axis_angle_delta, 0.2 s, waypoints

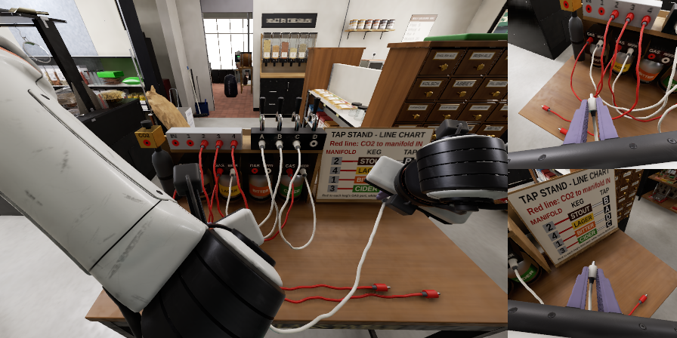R 452 -323 241, 56 -40 -72, -68 -72 -14, 16. L 364 100 233, 65 31 -70, 52 -85 11, 17. Base. Head 0 35. Camera 158 0 533, 82 0 -57, 0 -100 0

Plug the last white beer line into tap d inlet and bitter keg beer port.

right position: 2.9 2.9 5.4; rotation: 0.19 -0.18 0.96 14.5; gripper: 0.0
left position: 3.9 -6.5 5.8; rotation: -0.32 -0.18 -0.93 18.0; gripper: 0.0
base: 0.1 0.0 0.0
